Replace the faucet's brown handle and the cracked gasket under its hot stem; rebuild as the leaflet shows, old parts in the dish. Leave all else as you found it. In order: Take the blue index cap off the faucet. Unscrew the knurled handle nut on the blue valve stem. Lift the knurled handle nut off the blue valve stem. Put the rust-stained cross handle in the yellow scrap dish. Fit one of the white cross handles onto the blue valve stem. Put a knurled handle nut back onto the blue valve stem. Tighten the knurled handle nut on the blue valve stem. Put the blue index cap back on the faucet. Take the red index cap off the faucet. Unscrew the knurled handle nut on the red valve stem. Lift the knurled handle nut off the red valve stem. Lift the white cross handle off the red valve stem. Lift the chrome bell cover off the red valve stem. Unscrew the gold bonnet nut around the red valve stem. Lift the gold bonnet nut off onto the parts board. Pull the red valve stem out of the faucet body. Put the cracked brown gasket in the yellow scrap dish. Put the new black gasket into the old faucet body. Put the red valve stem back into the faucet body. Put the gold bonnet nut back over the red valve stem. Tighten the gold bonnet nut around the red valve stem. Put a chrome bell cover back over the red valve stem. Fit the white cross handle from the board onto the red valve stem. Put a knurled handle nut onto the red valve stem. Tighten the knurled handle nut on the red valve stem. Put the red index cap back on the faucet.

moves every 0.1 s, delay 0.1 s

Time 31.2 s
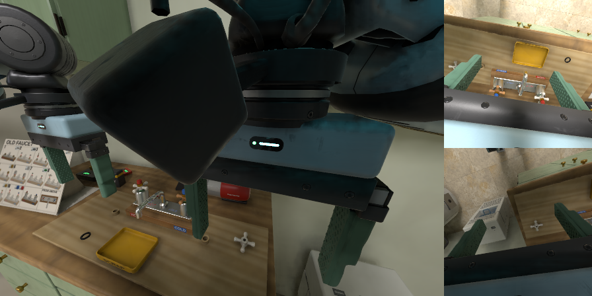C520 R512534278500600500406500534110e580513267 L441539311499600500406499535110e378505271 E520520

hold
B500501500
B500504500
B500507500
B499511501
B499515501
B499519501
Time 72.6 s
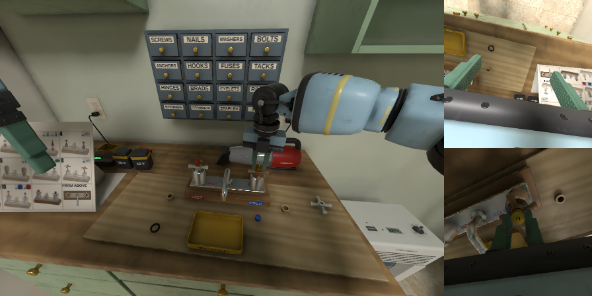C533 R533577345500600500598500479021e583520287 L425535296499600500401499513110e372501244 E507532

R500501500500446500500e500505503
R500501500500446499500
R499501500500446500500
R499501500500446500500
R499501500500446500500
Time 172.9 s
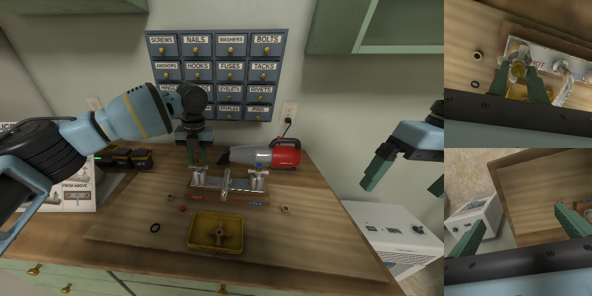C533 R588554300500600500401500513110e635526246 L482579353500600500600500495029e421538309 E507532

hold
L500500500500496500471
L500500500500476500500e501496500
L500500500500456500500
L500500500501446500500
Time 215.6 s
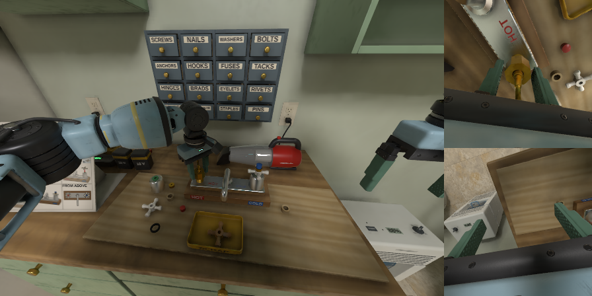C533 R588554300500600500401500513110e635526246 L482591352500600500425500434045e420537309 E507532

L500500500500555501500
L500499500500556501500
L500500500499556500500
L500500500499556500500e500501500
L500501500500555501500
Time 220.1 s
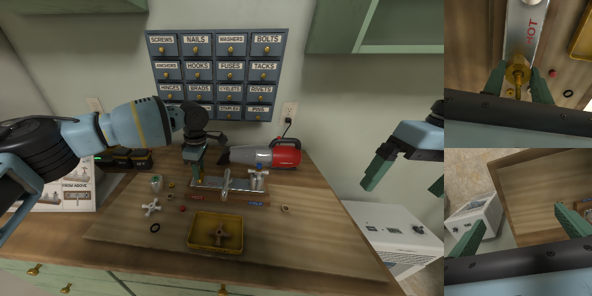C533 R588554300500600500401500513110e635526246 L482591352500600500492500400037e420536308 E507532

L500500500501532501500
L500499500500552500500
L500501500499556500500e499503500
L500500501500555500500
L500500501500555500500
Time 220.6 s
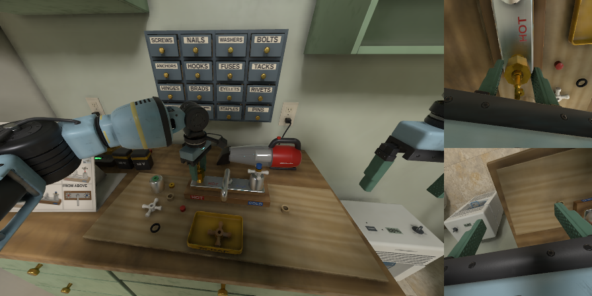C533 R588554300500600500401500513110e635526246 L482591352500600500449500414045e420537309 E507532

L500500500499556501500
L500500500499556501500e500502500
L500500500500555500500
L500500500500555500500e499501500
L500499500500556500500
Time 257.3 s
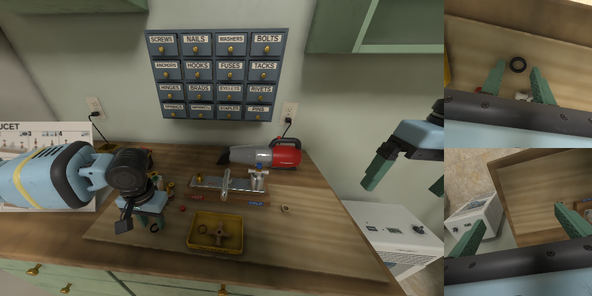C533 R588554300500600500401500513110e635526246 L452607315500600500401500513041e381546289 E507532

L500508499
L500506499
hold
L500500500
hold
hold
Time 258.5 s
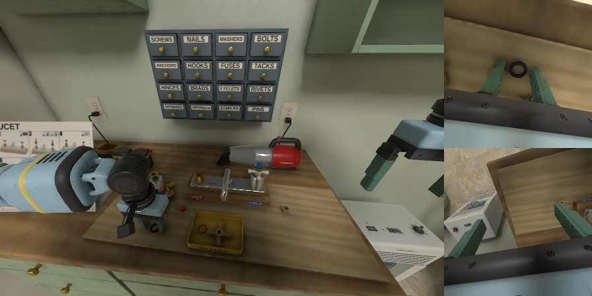C533 R588554300500600500401500513110e635526247 L452610315500600500401500513041e381548289 E507532

hold
hold
hold
hold
L500500500500500500483
hold
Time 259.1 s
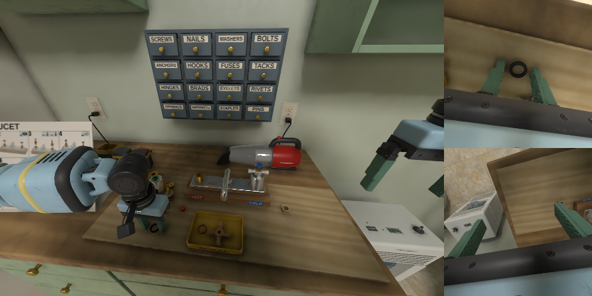C533 R588554300500600500401500513110e635526246 L452610314500600500401500513041e381548289 E507532

hold
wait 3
L500497500
L500492501
L503479505
L508466510
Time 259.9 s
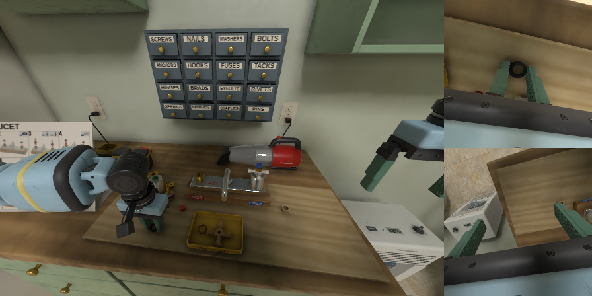C533 R588554300500600500401500513110e635526246 L452608314500600500401500513027e381547289 E507532

L516462520
L522466529
L527472535e533483523
L529479538
L530484540
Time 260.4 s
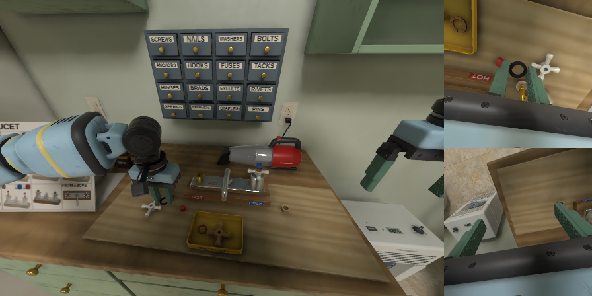C533 R588554300500600500401500513110e635526246 L462591326500600499401500513027e392539297 E507532

L531488541
L531494541
L530499540
L524505531
L516509522e525501507
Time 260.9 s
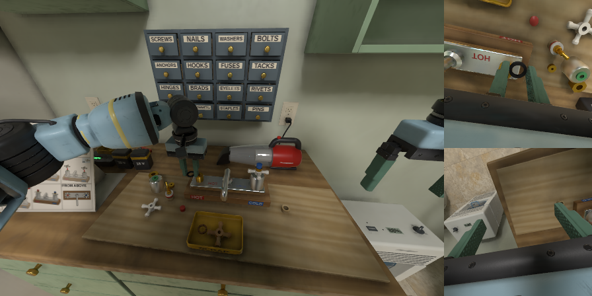C533 R588554300500600500401500513110e635526246 L478585348500600499401500513027e414537307 E507532

L507507511
L502502504
hold
hold
L499504496
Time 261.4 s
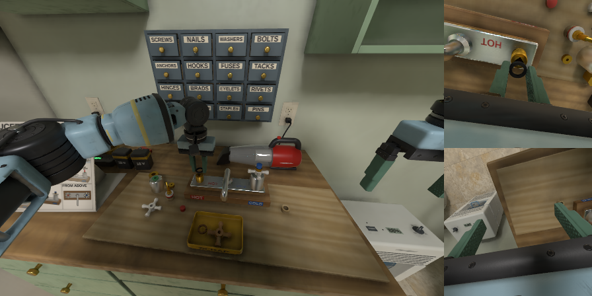C533 R588554300500600500401500513110e635526246 L483588354500600500401500513027e421538309 E507532

L499506493
L499505495
hold
hold
hold
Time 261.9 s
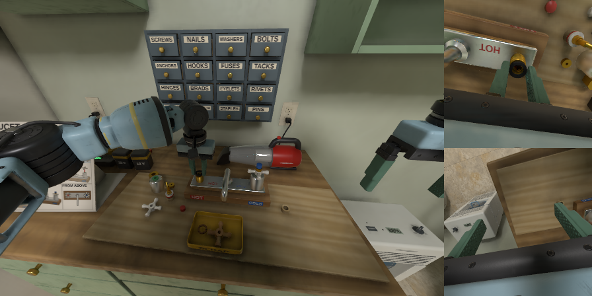C533 R588554300500600500401500513110e635526246 L482590352500600500401500513027e419539309 E507532

L500501499
L500503499
L500504500
L500504501
L500503500
hold
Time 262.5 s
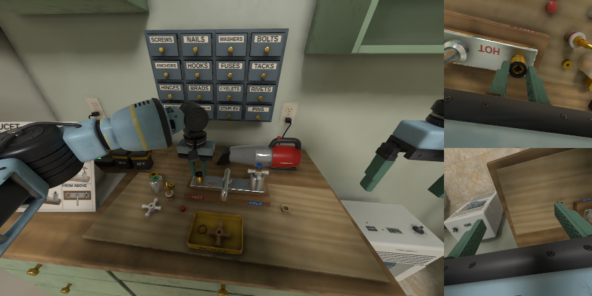C533 R588554300500600500401500513110e635526246 L482591352500600500401500513027e419539309 E507532

L500500500
hold
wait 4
L500500500500500500514
hold
hold
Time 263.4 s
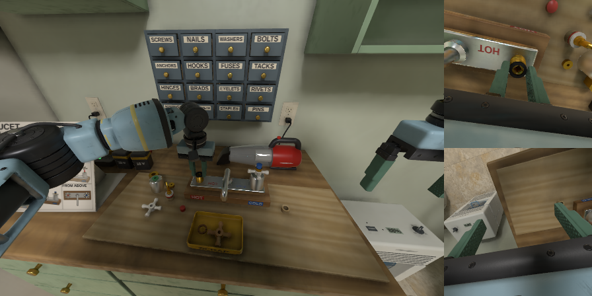C533 R588554300500600500401500513110e635526246 L482592352500600500401500513034e419539309 E507532

hold
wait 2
L500494500
L499486499500500500483
L492473496
L481466492
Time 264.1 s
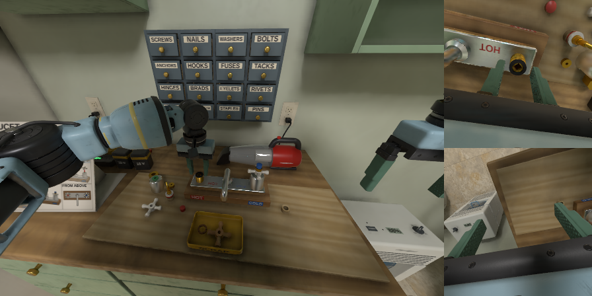C533 R588554300500600500401500513110e635526246 L482589352500600500401500513038e419538309 E507532

L467472487
L457486483
L454504482e456501481
L458517484
L472524489
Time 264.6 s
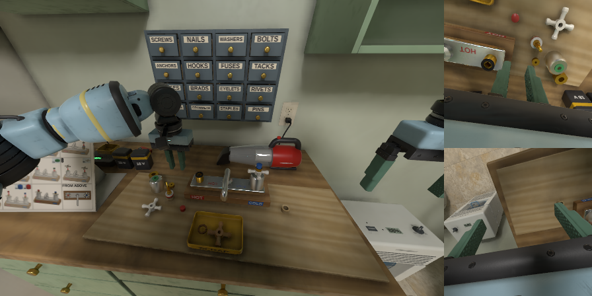C533 R588554300500600500401500513110e636526246 L464579345500600500401500513024e402535302 E507532

L486524494
L496515498
hold
hold
hold
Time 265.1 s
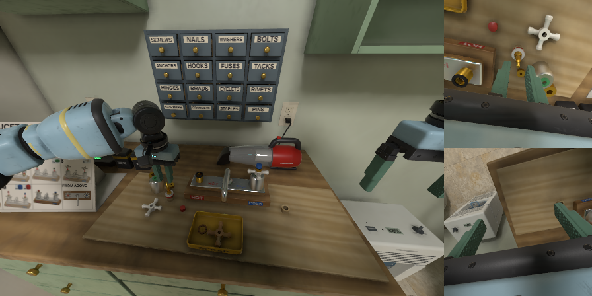C533 R588554300500600500401500513110e635526246 L456588342500600500401500513024e394539298 E507532

L500510500
L500520501
L499523501
L499520500
L500515500
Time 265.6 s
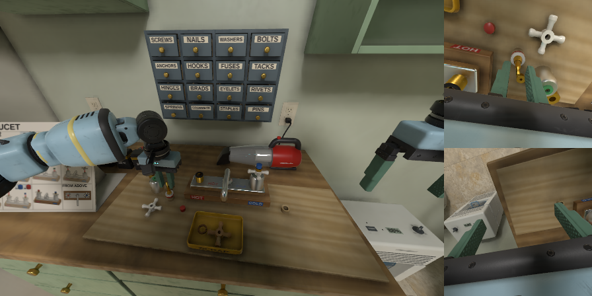C533 R588554300500600500401500513110e635526246 L456596342500600500401500513024e394542298 E507532

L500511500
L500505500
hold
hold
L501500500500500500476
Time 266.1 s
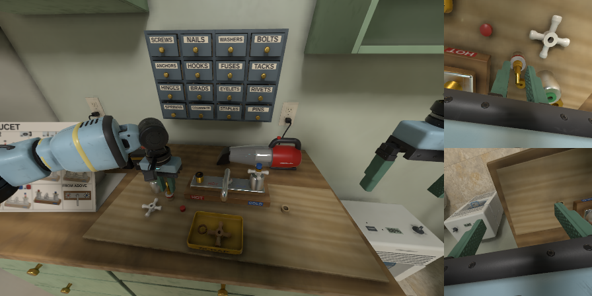C533 R588554300500600500401500513110e635526246 L456599342500600500401500513024e393545298 E507532

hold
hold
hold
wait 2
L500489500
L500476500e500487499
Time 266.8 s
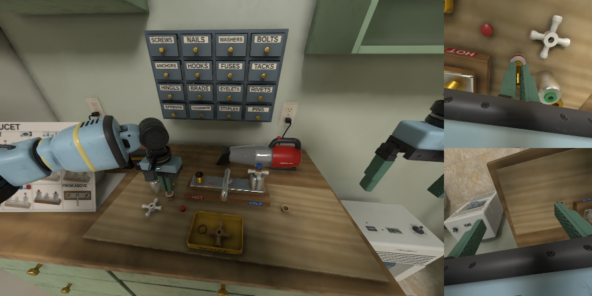C533 R588554300500600500401500513110e635526246 L456599342500600500401500513008e394545299 E507532

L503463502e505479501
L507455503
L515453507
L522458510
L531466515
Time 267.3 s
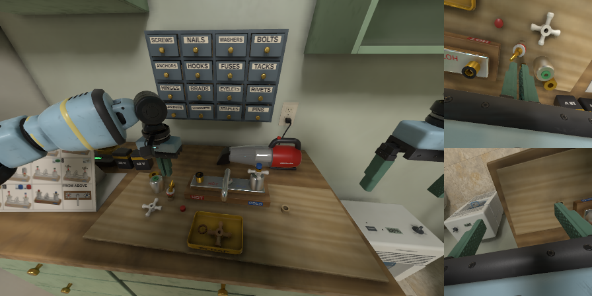C533 R588554300500600500401500513110e636526247 L460580344500600500401500513000e398535300 E507532

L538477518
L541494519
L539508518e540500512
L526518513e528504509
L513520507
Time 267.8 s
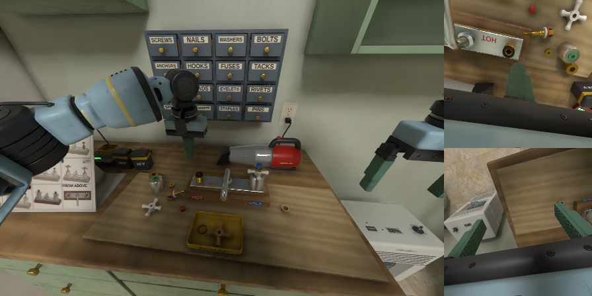C533 R588554300500600500401500513110e635526246 L479571353500600499401500513000e419531307 E507532

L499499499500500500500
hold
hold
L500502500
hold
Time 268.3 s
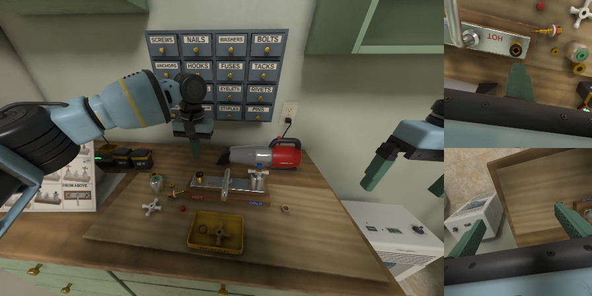C533 R588554300500600500401500513110e636526247 L481573354500600499401500514000e422531308 E507532

L500500501500500500524
L498501499500495500500
L497502497499487500500
L495504496498482500500
L494504496498481500500
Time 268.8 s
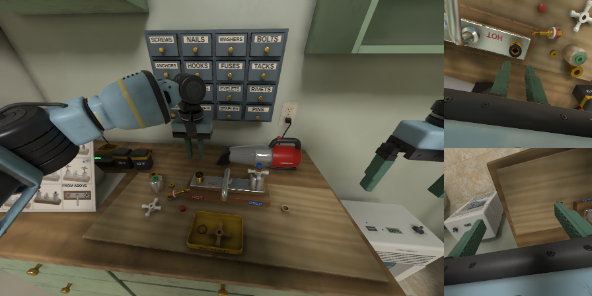C533 R588554300500600500401500513110e635526246 L481573353500600499400500505024e421531308 E507532

L493505495498482500500
L493506494498482499500e490502498
L492507494498482499500e488502497
L491508494498482499500e486503496
L490510493498482499500e485504496
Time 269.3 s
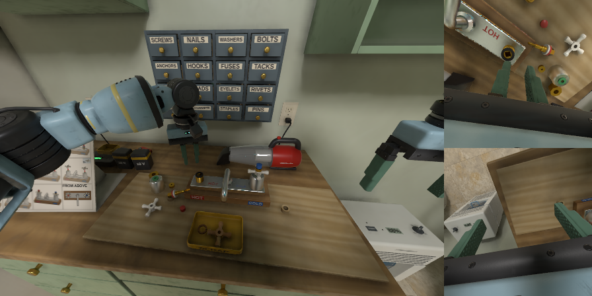C533 R588554300500600500401500513110e635526246 L477576350502600495405500470024e416533307 E507532

L490509493498482499500e486502496
L491510493498482499500e486505496
L492509494499482499500e486507496
L492510494499482499500e485507495
L492511494498482498500e486505495
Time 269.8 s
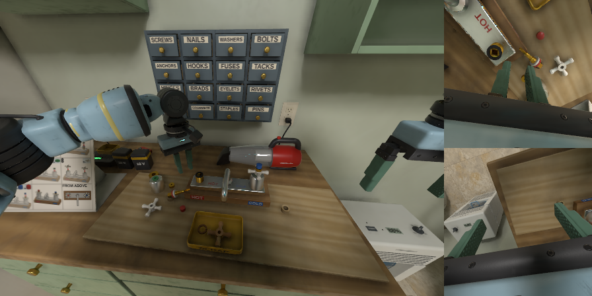C533 R588554300500600500401500513110e635526246 L472581347505600493420500440024e408535305 E507532

L492512495498482498500e486503494
L493512496499482498500e486505494
L494512496499482498500
L494512496499482498500
L495512497499482498500
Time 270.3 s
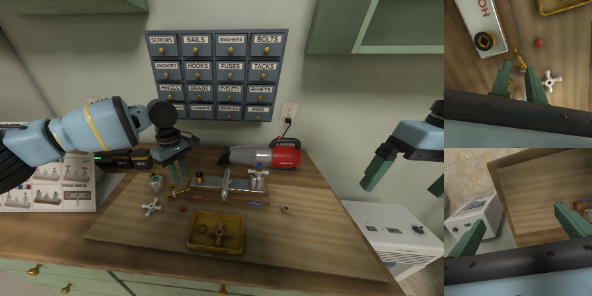C533 R588554300500600500401500513110e635526246 L468588344511599493446500416024e401538302 E507532

L496512497499482498500
L497511498499482498500
L498510499500481498500
L499509500500482498500
L500507500500482498500
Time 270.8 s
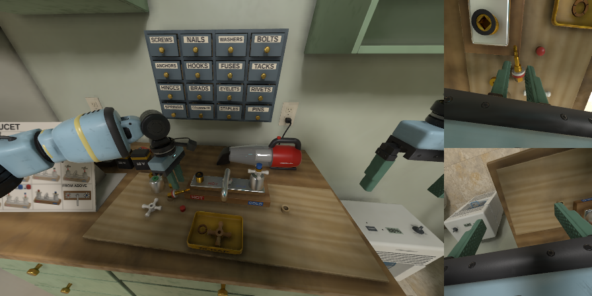C533 R588554300500600500401500513110e635526246 L466594343517599496478500403024e395542299 E507532

L500506500500482498500e494499496
L500505501500482498500
L501503501500487498500
hold
hold
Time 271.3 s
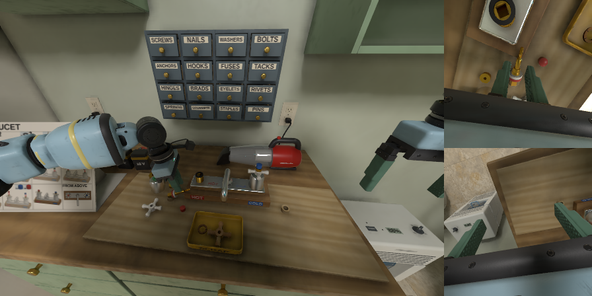C533 R588554300500600500401500513110e635526246 L466597343521598502509500400024e393542298 E507532

L500508500500501501500
L501515500
L502516500
L502512500
hold
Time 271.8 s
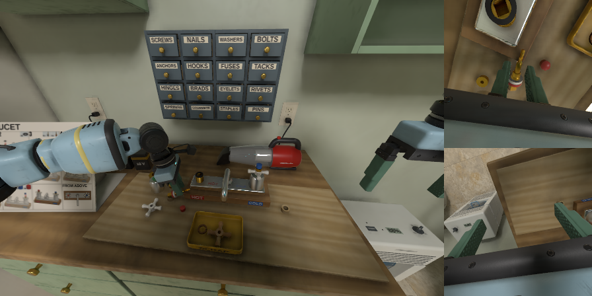C533 R588554300500600500401500513110e635526246 L467602343520598502509500400024e393544298 E507532

L501502500
L501500500500500500476
hold
hold
hold
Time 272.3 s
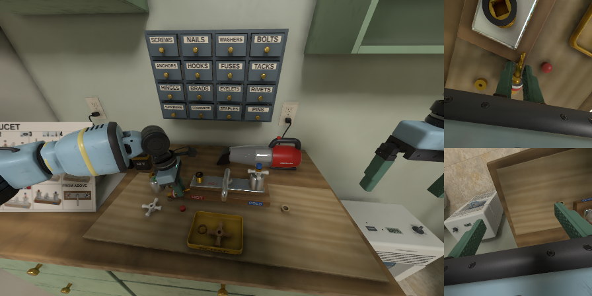C533 R588554300500600500401500513110e635526246 L467604343520598501509500400012e394545298 E507532

hold
hold
L500490501
L501480501500499499500
L502477501501498493500
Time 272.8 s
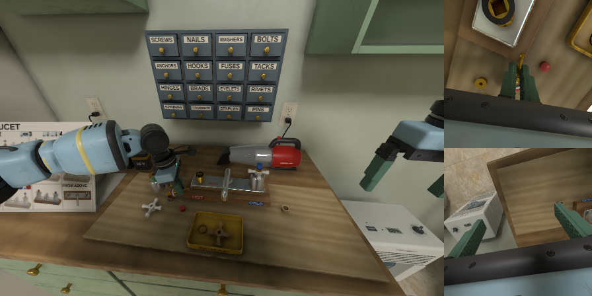C533 R588554300500600500401500513110e635526246 L467601343520598502509500400008e393545298 E507532

L504481501502498486500
L504483501502497482500e481502486
L505480502502497481500
L506477503503497481500
L507477503503497482500
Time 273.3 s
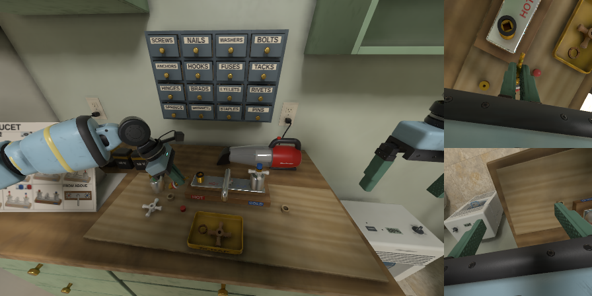C533 R588554300500600500401500513110e636526246 L469590344546588507514500401008e386545293 E507532

L508477505503497482500
L509477506503497481500
L510479507503497481500
L512481508504496482500
L513485509504496482500
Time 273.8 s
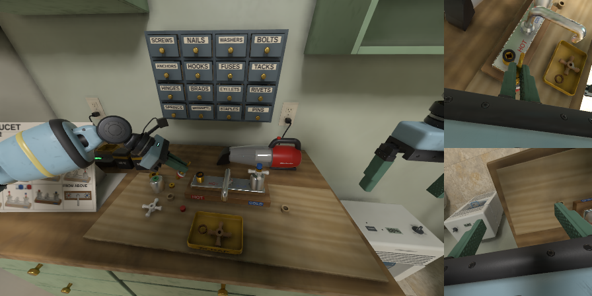C533 R588554300500600500401500513110e636527247 L474578347572567515520500402008e379549287 E507532

L512489509504497482500
L510495510505497482500
L510500509505497482500
L509504506505497482500
L506505504505497482500
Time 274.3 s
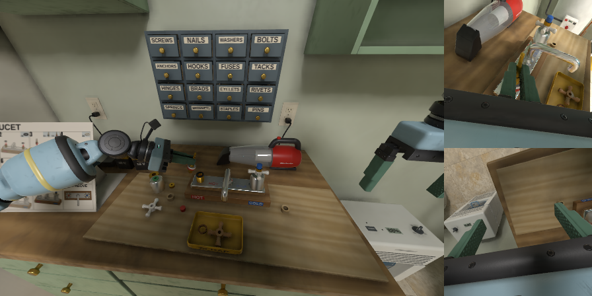C533 R588554300500600500401500513110e636527246 L480574352589539524526500404008e378558285 E507532

L503504503505497482500
L502503502505497483500
L501502501503498489500
L500501500501499496500
hold
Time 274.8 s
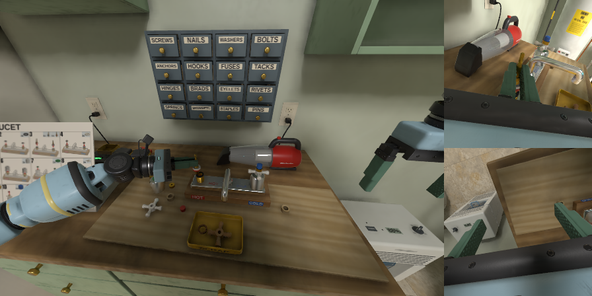C533 R588554300500600500401500513110e636527246 L481576353594512531531500405008e378573280 E507532

hold
L504502500500506499500e506504506
L507503500500511498500
L506502500501509499500
hold
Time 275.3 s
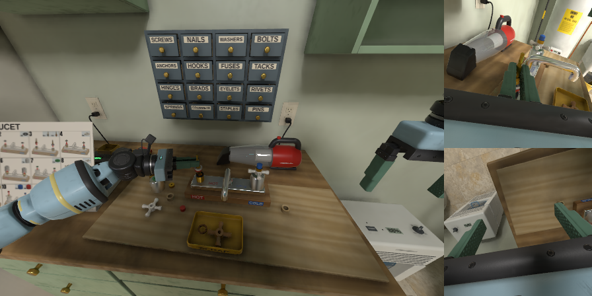C533 R588554300500600500401500513110e636526246 L483577353597511523523500403008e380575282 E507532

L500500500500500500500
hold
hold
hold
L501501499
L501503499
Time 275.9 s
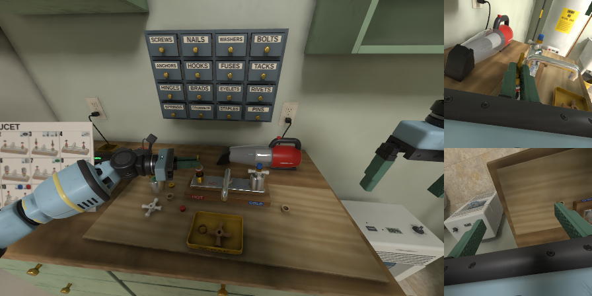C533 R588554300500600500401500513110e635526246 L483577353597511521521500402008e381576283 E507532

L500505500
L500505500
L500506500
L500506500
L500505500
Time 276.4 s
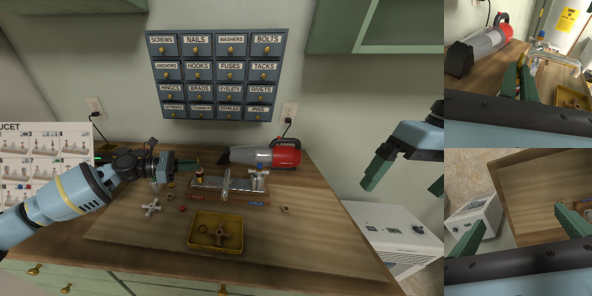C533 R588554300500600500401500513110e635526246 L484580353597511521521500402008e382577283 E507532

L500505500
L500506500
L500505500
hold
hold
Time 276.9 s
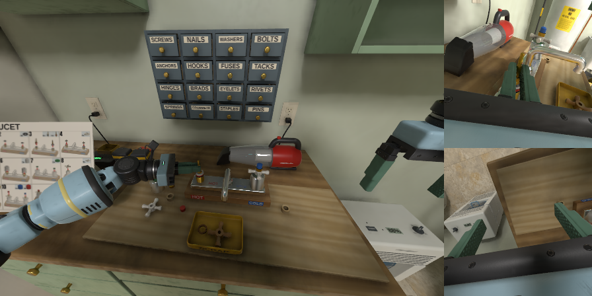C533 R588554300500600500401500513110e635526246 L484582353597511521521500402008e382579282 E507532

L500500500500500500540
L500500500500500500540
L500500500500500500540
L500500500500500500528
hold
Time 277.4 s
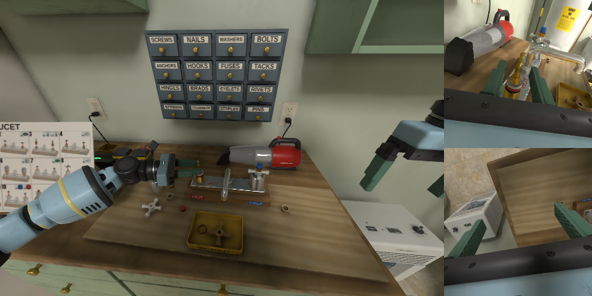C533 R588554300500600500401500513110e635526246 L484582353597511521521500402045e382579282 E507532

hold
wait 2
L500485500
L500472499500501501500
L500476498499506505500
L500491497498510510500
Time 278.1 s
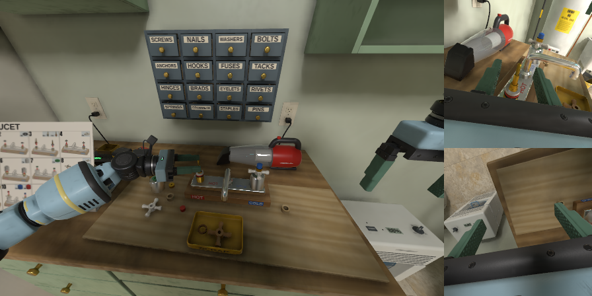C533 R588554300500600500401500513110e635526246 L483576353597511520520500402051e381575283 E507532

L499497498499512512500
L497498498499513512500
L496499498499513513500
L495499499500513513500
L493498499501513513500
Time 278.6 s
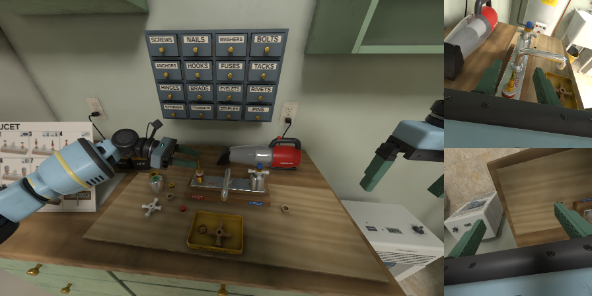C533 R588554300500600500401500513110e635526246 L482574352595531499499500400051e386567291 E507532

L492499499502512513500
L492499500502512513500
L491499500502513512500
L490499500503513512500
L489500501504513512500
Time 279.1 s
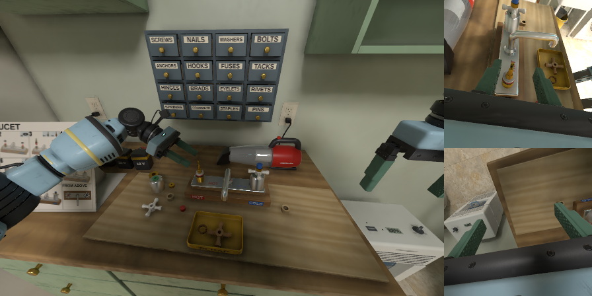C533 R588554300500600500401500513110e635526246 L478573351582552478475500403051e395558299 E507532

L489500501504513512500
L489500501505512512500
L489500501506512512500
L489500501506513511500
L489500502506513510500
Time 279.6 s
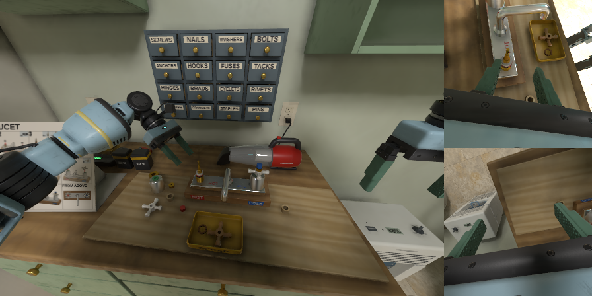C533 R588554300500600500401500513110e635526246 L472573352562571467453500412051e403551304 E507532

L488501503507513511500
L488501503507512511500
L489500503508512510500
L488500503508513509500
L487501504508513509500
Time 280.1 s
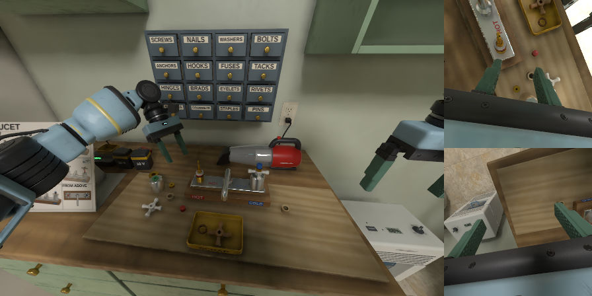C533 R588554300500600500401500513110e635526246 L466573353541584465435500424051e410544307 E507532

L481506507508514507500
L474511510507516506500e499491498
L470514511507516505500e495490497
L470514512507516504500e494495496
L470517511507516504500
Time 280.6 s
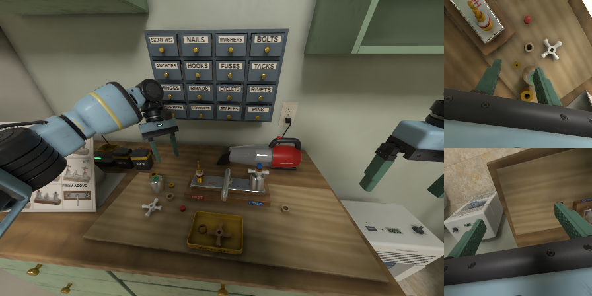C533 R588554300500600500401500513110e635526246 L454577357519594470415500447051e411540306 E507532

L472518511508516504500
L474520511508516503500
L475521510508516503500
L478523510508517502500
L481524509508517502500
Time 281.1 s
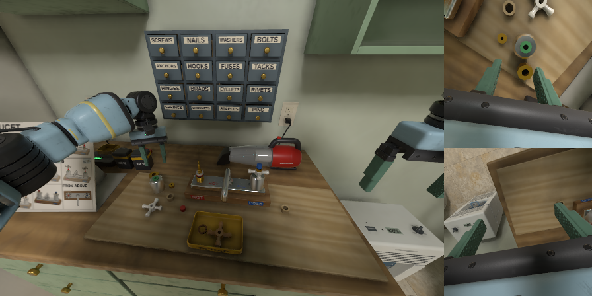C533 R588554300500600500401500513110e635527246 L440588363505598481403500474051e406543305 E507532

L486525507508516501500
L490523505508516501500
L494519504509516500500
L498514503508515499500e486503492
L500507501505509499500
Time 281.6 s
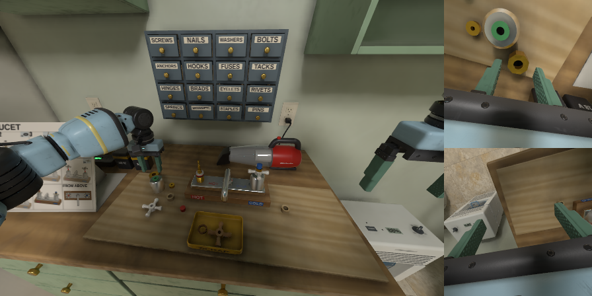C533 R588554300500600500401500513110e635527246 L433600367499600496400500505051e398548301 E507532

L500502500
hold
hold
L500509500
L501517500
